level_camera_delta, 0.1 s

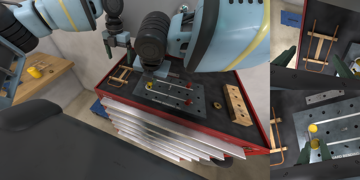R 66 275 280, 13 93 33, 93 0 -38, 24. L -80 255 419, 0 100 0, 92 0 -38, 100. Base. Camera 343, 0 77 63, 100 0 0

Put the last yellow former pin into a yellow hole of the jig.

R501509501500500500476 L500500500
